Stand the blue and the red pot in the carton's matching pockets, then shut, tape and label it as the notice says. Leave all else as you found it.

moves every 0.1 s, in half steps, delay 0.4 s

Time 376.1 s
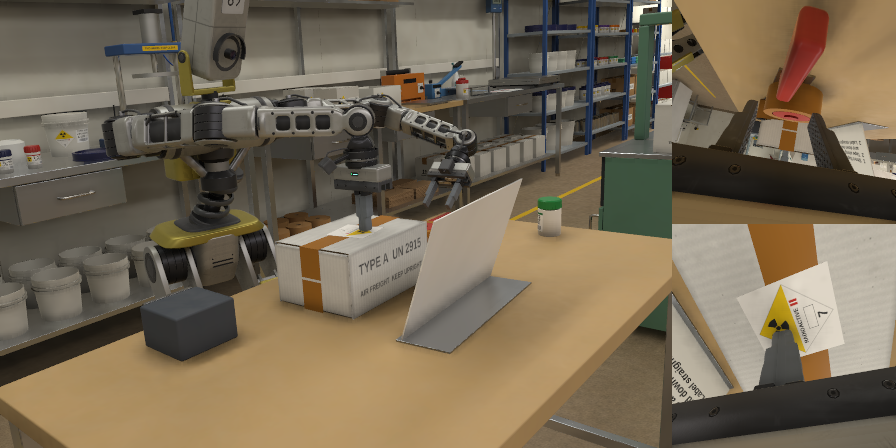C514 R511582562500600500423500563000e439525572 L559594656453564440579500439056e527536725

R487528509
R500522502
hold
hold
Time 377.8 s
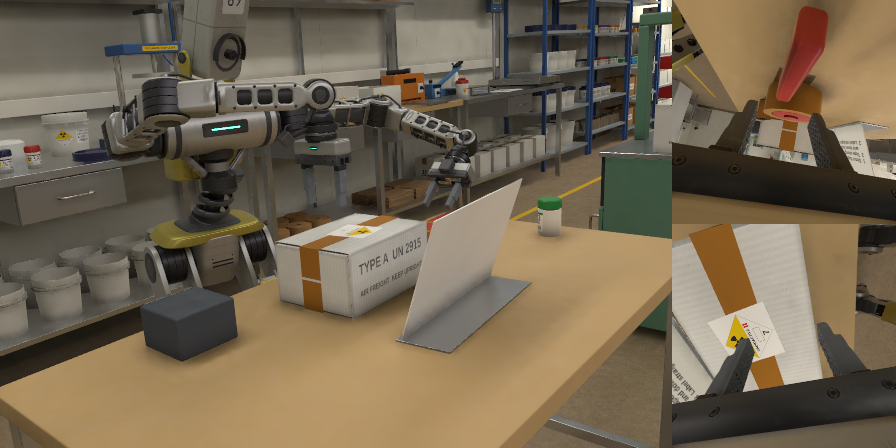C514 R487567568500600500422501563069e414509553 L559594656453564440579500439056e527536725

hold
hold
hold
hold
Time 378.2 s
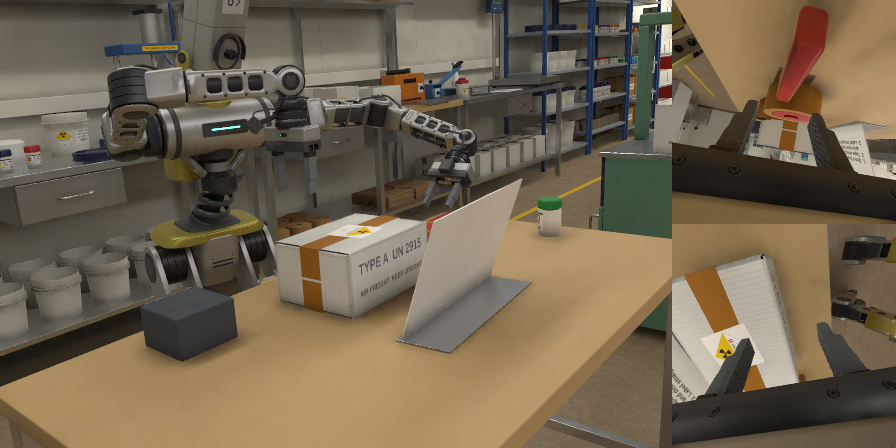C514 R476561568500600500422500563069e406506550 L559594656453564440579500439056e527536725

hold
hold
hold
hold
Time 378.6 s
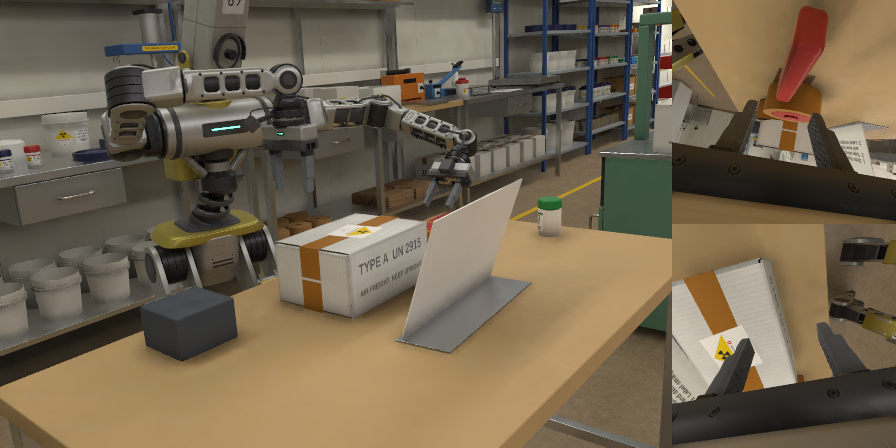C514 R476561568500600500422500563069e406506550 L559594656453564440579500438056e527536725

hold
hold
hold
hold
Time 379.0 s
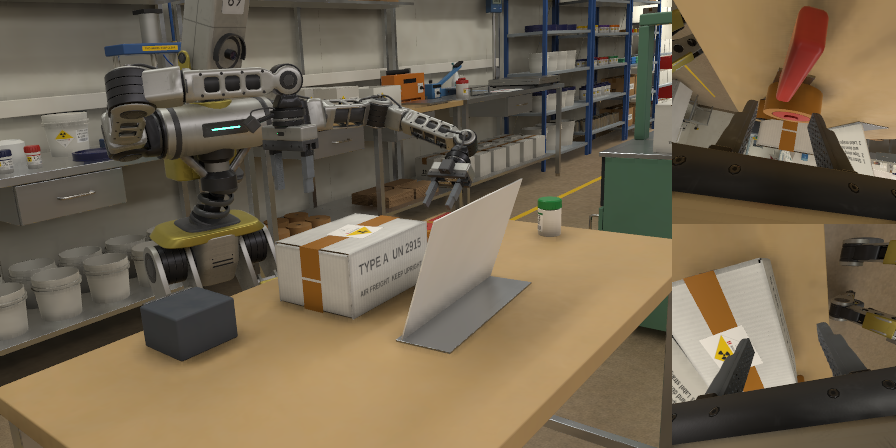C514 R476561568500600500422500563069e406506550 L559594656453564440579500439056e527536725

done
